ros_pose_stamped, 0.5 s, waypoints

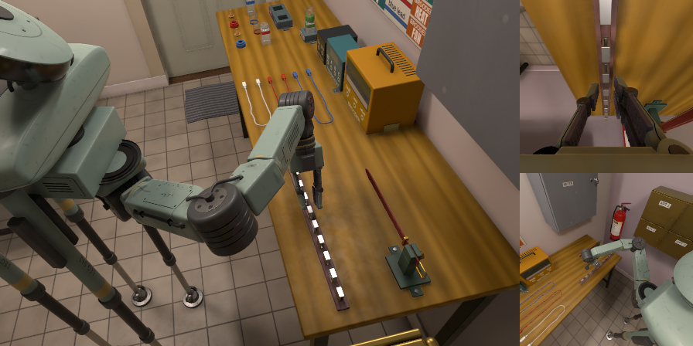R 654 68 908, 14 -44 -88, 95 30 0, 25. Base. Camera 657 -500 1662, -14 65 -75, 99 11 -9
pose: {position: {x: 0.6537, y: 0.0679, z: 0.9078}, orientation: {x: 0.574, y: 0.783, z: -0.142, w: 0.195}}
gripper: {position: 0.0246}
base: {forward: 0.0000, left: 0.0000, turn_left: 0.000}

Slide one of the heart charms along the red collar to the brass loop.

pose: {position: {x: 0.6535, y: 0.0699, z: 0.8778}, orientation: {x: 0.571, y: 0.786, z: -0.139, w: 0.191}}
gripper: {position: 0.0000}
base: {forward: -0.0004, left: -0.0003, turn_left: 0.000}
